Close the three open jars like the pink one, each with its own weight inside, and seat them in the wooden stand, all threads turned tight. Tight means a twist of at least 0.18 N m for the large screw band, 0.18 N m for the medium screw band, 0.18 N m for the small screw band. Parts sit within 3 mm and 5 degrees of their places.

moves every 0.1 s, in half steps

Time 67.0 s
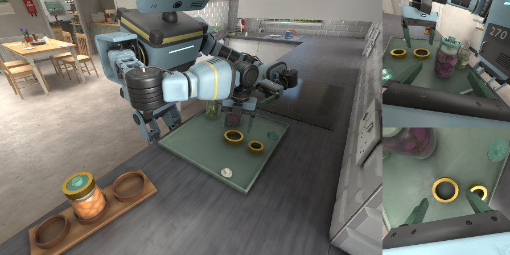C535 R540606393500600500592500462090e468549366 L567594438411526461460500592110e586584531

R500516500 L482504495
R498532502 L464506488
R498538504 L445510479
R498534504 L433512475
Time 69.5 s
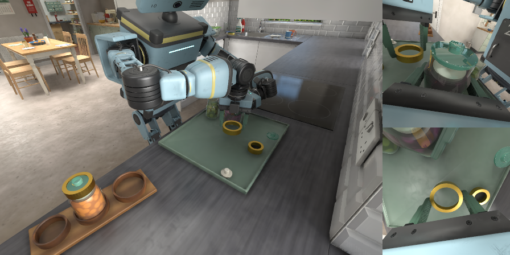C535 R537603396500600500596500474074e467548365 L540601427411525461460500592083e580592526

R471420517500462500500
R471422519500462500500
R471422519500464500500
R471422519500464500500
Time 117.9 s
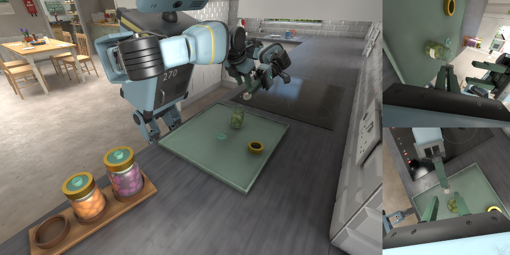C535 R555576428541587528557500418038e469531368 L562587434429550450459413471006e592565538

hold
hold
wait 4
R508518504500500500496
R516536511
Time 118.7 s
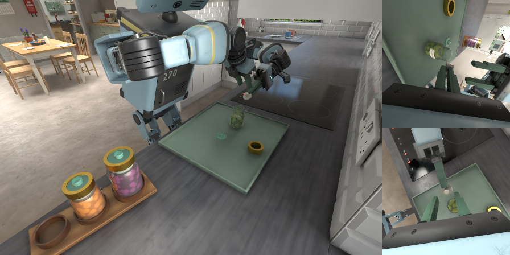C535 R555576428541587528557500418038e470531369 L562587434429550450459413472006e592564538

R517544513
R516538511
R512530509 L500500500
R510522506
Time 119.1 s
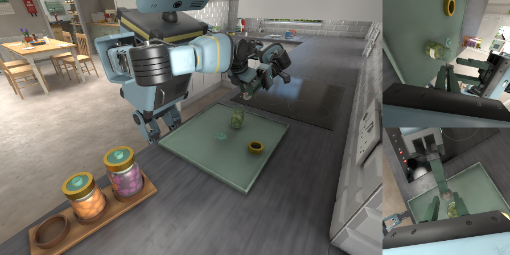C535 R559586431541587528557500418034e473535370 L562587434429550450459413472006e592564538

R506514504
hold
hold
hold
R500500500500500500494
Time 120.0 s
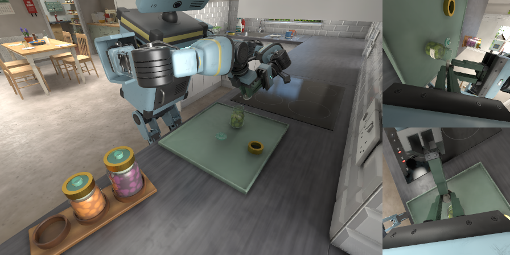C535 R559587431541587528557500418022e474536370 L562587434429550450459413472006e592565538

hold
R500500500500500500494
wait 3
R500500500500500500495
hold
hold
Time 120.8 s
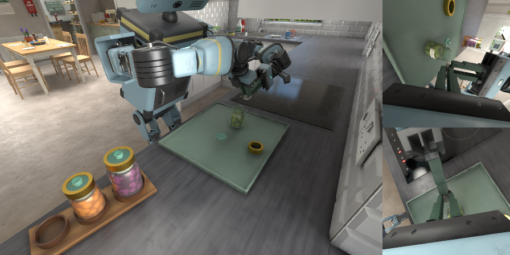C535 R559587431541587528557500418014e474536370 L562587434429550450459413472006e592564538

L500500500500500500516
hold
hold
hold
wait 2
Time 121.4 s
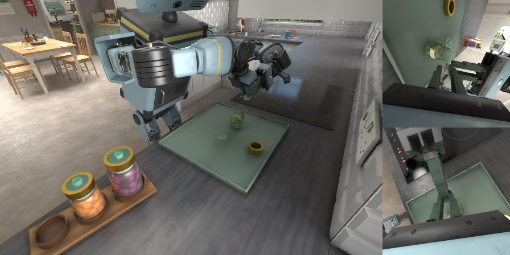C535 R559587431541587528557500418014e474536370 L562587434429550451459413472022e592564538

L510494506
L525484517
L531482521496500498500
L523490519490502492500
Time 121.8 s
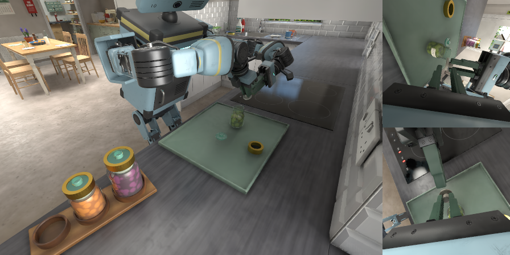C535 R559587431541587528557500418014e474536371 L566584437429550450458413473022e592563541

R494492494496500506500 L513500515483504483500
R483476483489500516500 L504506508475506479500
R471470473483498525500 L496512504473506477500
R462478464479498529500 L492514502473504477500
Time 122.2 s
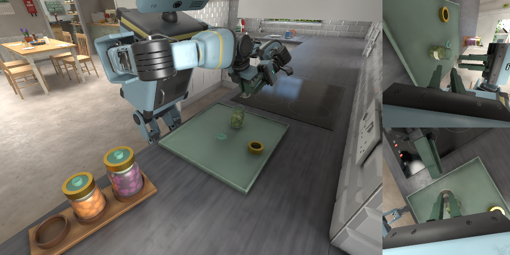C535 R556583428531593522557500418014e475531372 L567585439435551444445418489022e591565546

R458494460479498531500 L492516500473504477500
R458512460479498531500 L492518500473506477500
R464526464479498529500e511480515 L492516502473506477500
R471532471481498527500e517488517 L492516502473504477500
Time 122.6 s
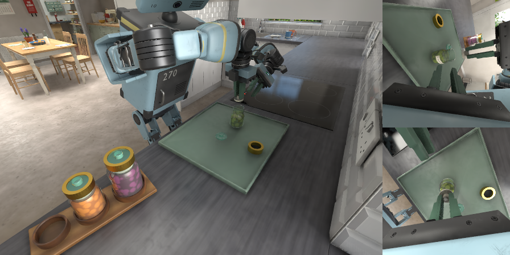C535 R547585419509599506558500418014e477526375 L565589439442550436430428507022e590568552

R481526481485498519500 L492516502473504477500
R490514494 L492516502473506477500
R498504498 L492514500473506477500
L492514500473504477500
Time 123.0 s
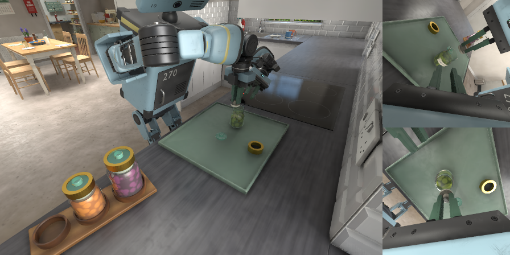C535 R544589417500600500559500419014e479526376 L564592440448546428419445523022e588571557

L490516502473504477500
L490514502473506477500
L492514502473506477500
L492514502473504477500
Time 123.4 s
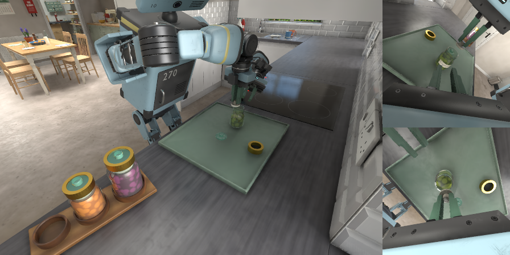C535 R544589417500600500559500419014e479526376 L562595440453540421413464534022e585576561

L490514502473504479500e487518517
L490514502473506479500
L490514502473506477500
L490512502475504479500
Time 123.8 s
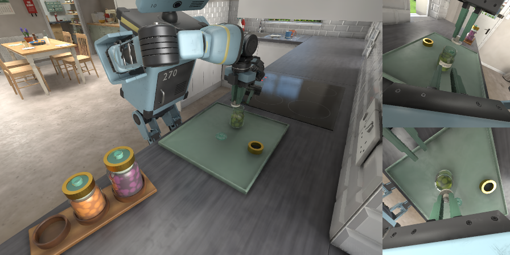C535 R544589417500600500559500419014e479526376 L560599440456530415410491543022e582581564

L494508502483502485500
hold
hold
hold
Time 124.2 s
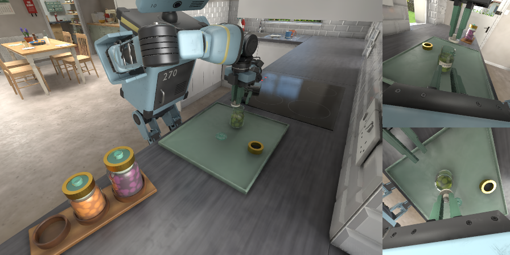C535 R544589417500600500559500419014e479526376 L559600441457526413410500544022e580583566

R510506508 L500500500500500500540
R521512517 L500500500500500500540
R523514519 L500500500500500500540
R519514517 L500500500500500500540
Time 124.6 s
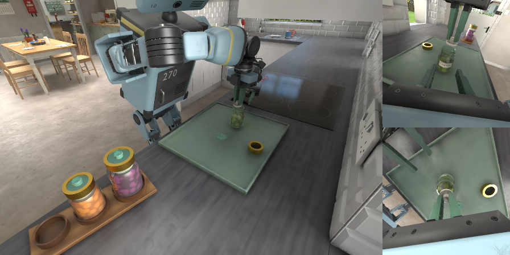C535 R548591419500600500559500419014e482527379 L559600441457526413410500544054e580583565

R512514509 L500500500500500500535
R504518502
R500524500
R500528500
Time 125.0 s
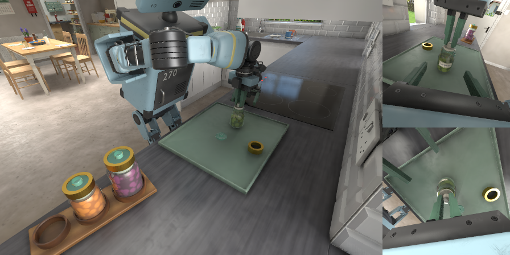C535 R549594421500600500559500419014e484530380 L559600441457526413410500544089e580583566

R500530500
R500528500
R500522500
R500516500
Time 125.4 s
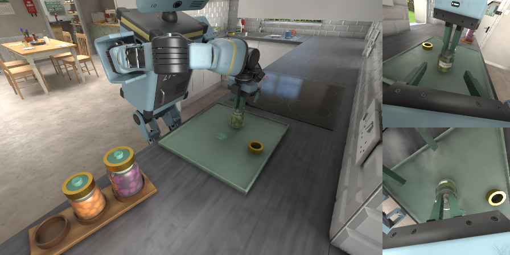C535 R549601420500600500559500419014e485533379 L559600441457526413410500544089e580583566

R500508500
hold
hold
R500506500500502502510
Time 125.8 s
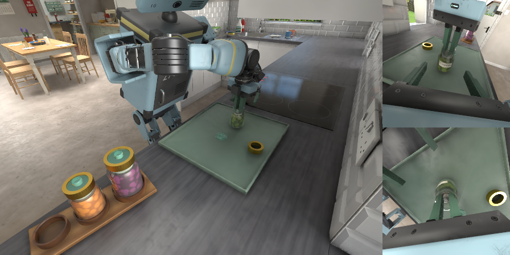C535 R549601421500600500559500419015e485533379 L559600441457526413410500544089e580583566

hold
R500506500500500500497
hold
hold
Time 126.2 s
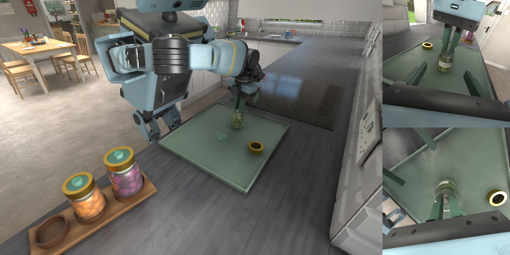C535 R549601421500600500558500419016e485533380 L559600441457526413410500544089e580583566

hold
hold
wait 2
L491504480
L480510459
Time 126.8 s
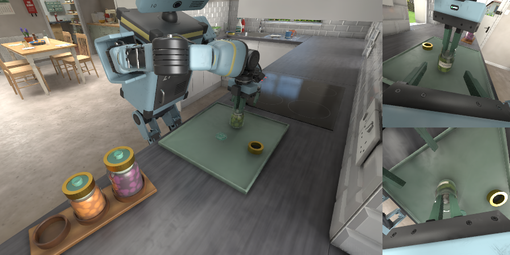C535 R549602421500600500558500419015e485533380 L558600439458526413410500544089e580584564

L471516441
L467518432
L469518435
L473516445e507510440
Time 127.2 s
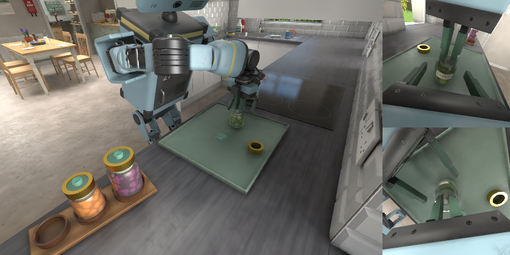C535 R549602421500600500558500419015e485533380 L552604425457526413410500544089e582588550

L480514457e504504454
L487510469500500500500e502504466
L493504484e501502482
hold
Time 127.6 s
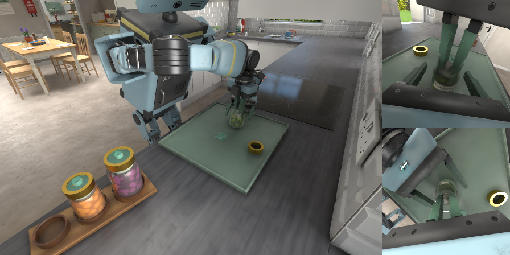C535 R549602421500600500558500419015e485533379 L548606418457526413410500545089e583589542

hold
hold
L498500502500500500494
hold
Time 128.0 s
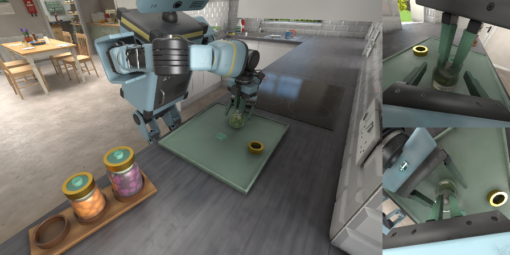C535 R549602421500600500558500419015e485533379 L548606418457526413410500544089e583589542

hold
hold
L500502500500500500494
hold
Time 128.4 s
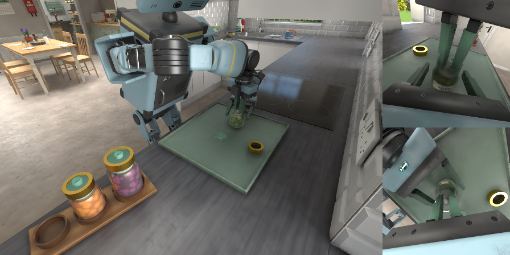C535 R549602421500600500558500419015e485533379 L548606418457526413410500544079e583589542

L500500500500500500494
hold
L500500500500500500494
hold
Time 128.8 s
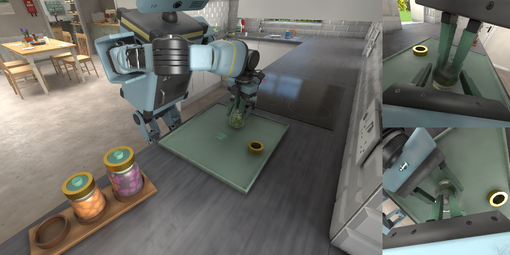C535 R549602421500600500558500419015e485533379 L548606418457526413410500544067e583589542

L500500500500500500494
hold
R500500500 L500500500500500500494
R500494500
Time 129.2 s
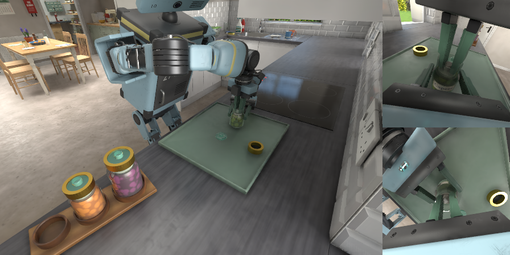C535 R549602421500600500558500419015e485533379 L548606418457526413410500544059e583589542

R500486500 L500500500500500500494
R500482500
R500482500
R500482500
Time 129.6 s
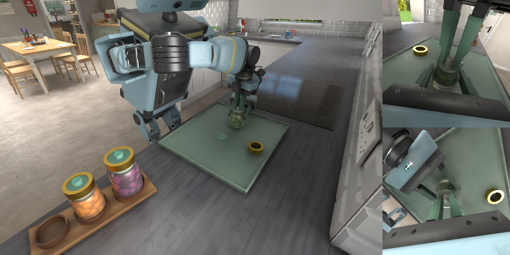C535 R549598421500600500558500419015e485532379 L548606418457526413410500544059e583589542

R500484500
R500484500
R500484500
R500490500
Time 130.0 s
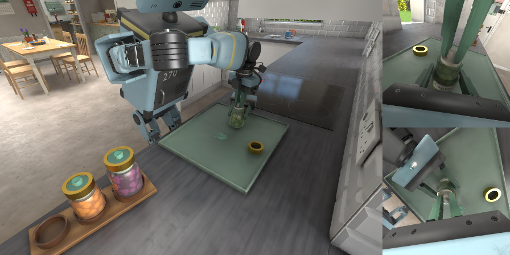C535 R549594421500600500558500419015e484530380 L548606418457526413410500544059e583589542

R500496500
hold
hold
R500506500
R500512500
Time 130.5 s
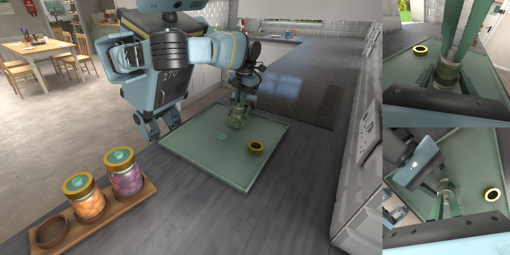C535 R549594421500600500558500419015e484530380 L548606418457526413410500544059e583589542

R500516500
R500516500
R500518500
R500520500
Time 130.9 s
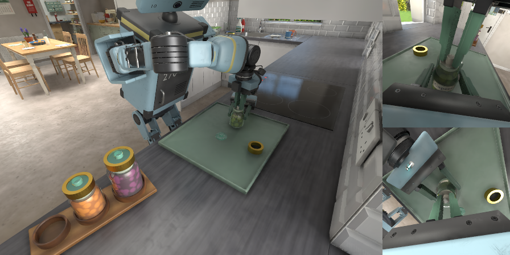C535 R549598420500600500558500419015e485532379 L548606418457526413410500544059e583589542

R500520500
R500518500e500502500
R500510500
hold
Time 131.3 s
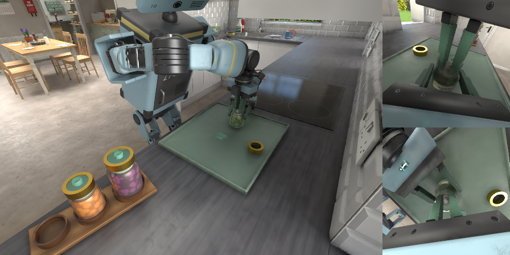C535 R549602420500600500558500419015e485533380 L548606418457526413410500544059e583589542

hold
R500502500500500500503
hold
hold
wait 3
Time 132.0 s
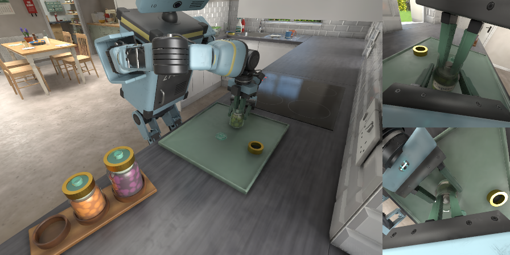C535 R549602421500600500558500419017e485533380 L548606418457526413410500544059e583589542

R500490500
R500480500
R500470500
R500466502
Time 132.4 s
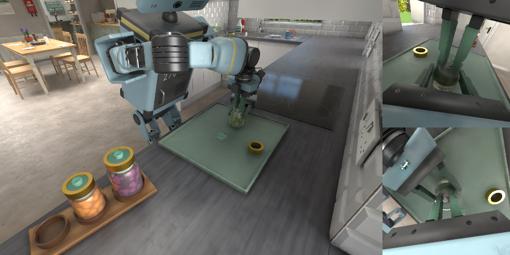C535 R549599420500600499558499419017e485532380 L548605418457525413410500544059e583589542

R502466502
R502470502
R502478502
hold
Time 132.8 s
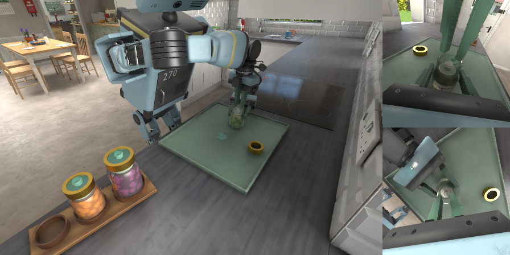C535 R549593421501600500558499419018e484529380 L548606418457526413410500544059e583589542

hold
hold
hold
R485490487504506496524
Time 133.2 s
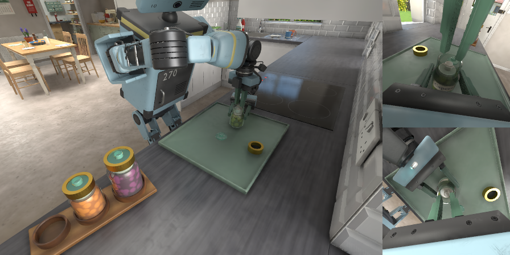C535 R549594421501600500558500418019e484529380 L548606418457526413410500544059e583589542

R469478475506514490500
R456470460509520484500
R446474451511524480500
R440486445511526478500
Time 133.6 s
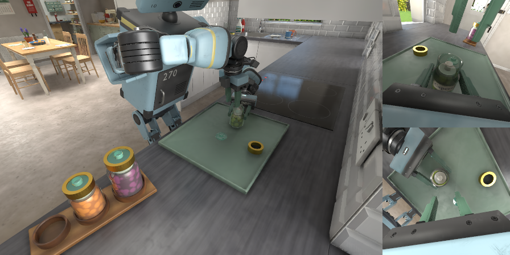C535 R540588413512599506546499411042e468528369 L548606418457526413410500544059e583589542

R440500445511526478500e388512449
R448520452509526478500e396520459
R456540458509526478500e403532468
R464558464507526476500
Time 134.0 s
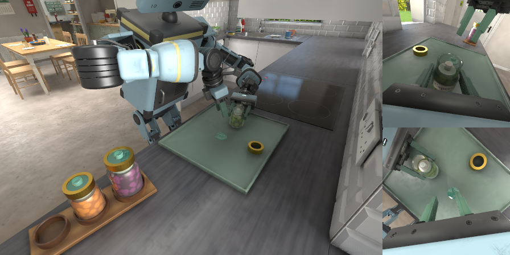C535 R527594401533594509525500403042e445532359 L548606418457526413410500544059e583589542

R471566469505526478500
R481558477503520482500
R487542483503514488500
R492522492502508494500
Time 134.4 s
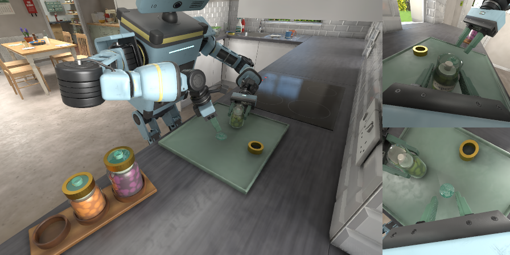C535 R523605397545589506512500401042e433542357 L548606418457526413410500544059e583589542

R498506498500502498500
hold
hold
R512516501
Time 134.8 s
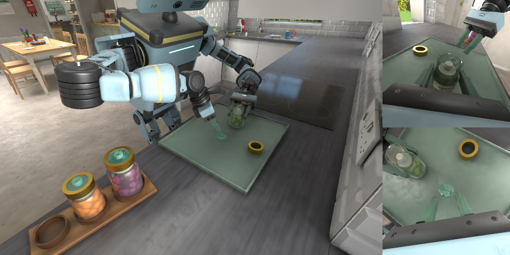C535 R524606397545589506512500401042e432542357 L548606418457526413410500544059e583589542

R522530503
R526534505
R526530505
R520526503e526506503
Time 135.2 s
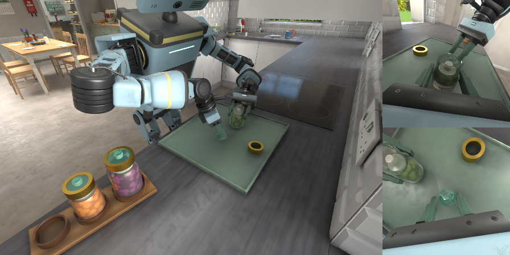C535 R529613398545589506512500401042e438546357 L548606418457526413410500544059e583589542

R514520501
R508510500
hold
hold
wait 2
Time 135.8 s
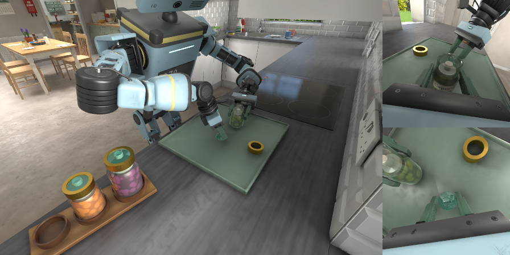C535 R530615398545589506512500401042e441546357 L548606418457526413410500544059e583589542

R500500500500500500494
hold
hold
R500500500500500500494
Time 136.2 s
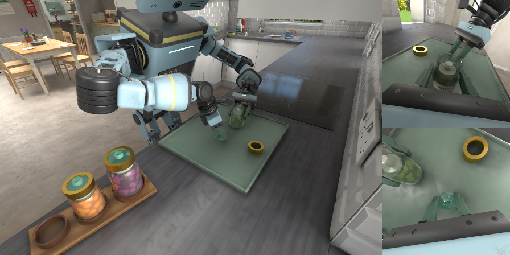C535 R530615398545589506512500401031e441546357 L548606418457526413410500544059e583589542

hold
R500500500500500500494
hold
R500500500500500500494
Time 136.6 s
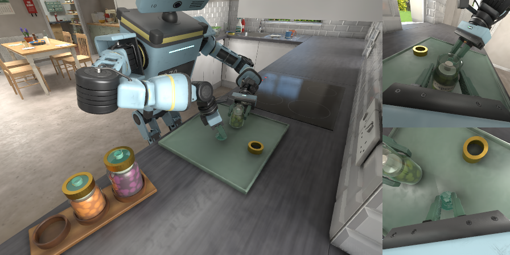C535 R530615398545589506512500401021e441546357 L548606418457526413410500544059e583589542

hold
R500500500500500500494
hold
R500500500500500500494
R500496500
R502476502
R504450504500496500500
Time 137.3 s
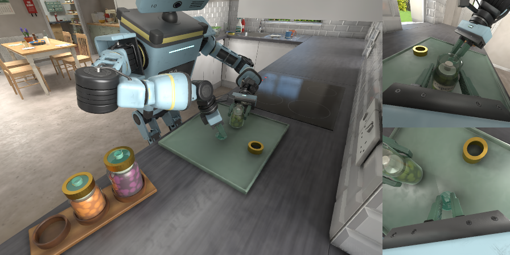C535 R531613398545589506512500401020e441545357 L548606418457526413410500544059e583589542

R506428510500482500500
R509414516500470500500
R515412523500464500500e510456506
R519422531500462500500e518462507
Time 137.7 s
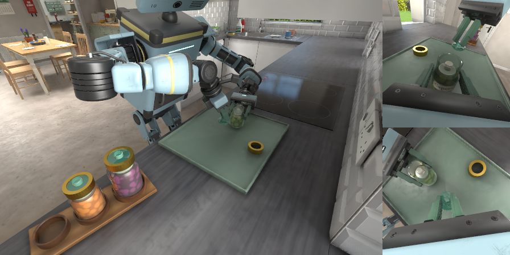C535 R533595401543589514531500405020e441537358 L548606418457526413410500544059e583589542

R532448546500462498500e540478510
R543476560500464500500e563488515
R541492556500472500500
R532498542502480500500
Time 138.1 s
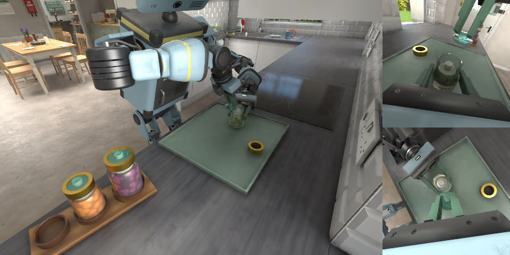C535 R541588413538589524554500416020e453534361 L548606418457525413410500544059e583589542

R515500523502490498500
hold
hold
R500500498500500500500
